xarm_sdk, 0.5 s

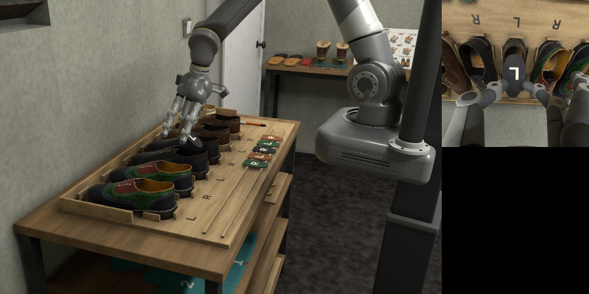R 581 116 187, 20 4 -98, -20 98 0, 28, tips 0 -26 176, 30 112 166, 0 25 178, -30 113 167. Base. Camera -135 1151 641, 46 -80 -39, -86 -50 2
arm.set_servo_cartesian([580.8, 115.8, 187.1, -179.9, 12.0, -168.4])
arm.set_gripper_position(156)
arm.move_thumb(0.0, -26.4, 175.9)
arm.move_index(30.3, 112.3, 166.4)
arm.move_middle(0.0, 24.9, 178.0)
arm.move_ring(-30.3, 112.6, 166.7)
base.move(0.0, 0.0, 0.0)

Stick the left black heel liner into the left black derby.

arm.set_servo_cartesian([573.1, 113.4, 137.7, -180.9, 13.2, -170.1])
arm.set_gripper_position(74)
arm.move_thumb(0.0, -23.6, 175.0)
arm.move_index(30.3, 113.1, 166.2)
arm.move_middle(0.0, 21.2, 177.0)
arm.move_ring(-30.3, 112.5, 166.7)
base.move(-0.1, 0.0, 0.0)
